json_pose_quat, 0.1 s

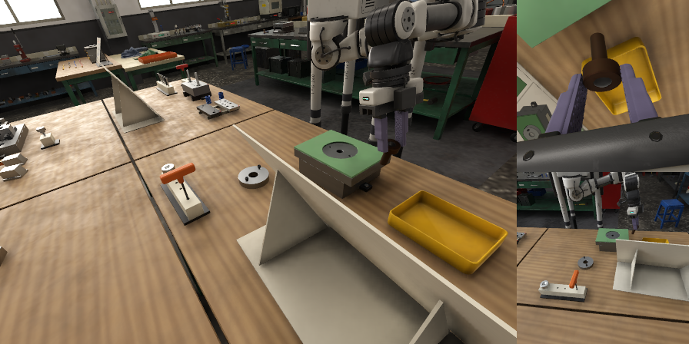R 546 386 152, 6 23 -97, -93 38 4, 35. Base. Camera 1045 574 429, -49 -66 -56, -75 65 -11
{"arm": {"position": [0.546, 0.386, 0.152], "rotation": [0.088, -0.552, 0.825, 0.081], "gripper": 0.035}, "base": [0.000, 0.000, 0.000]}

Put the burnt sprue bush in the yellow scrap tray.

{"arm": {"position": [0.556, 0.444, 0.144], "rotation": [0.053, -0.524, 0.849, 0.053], "gripper": 0.000}}
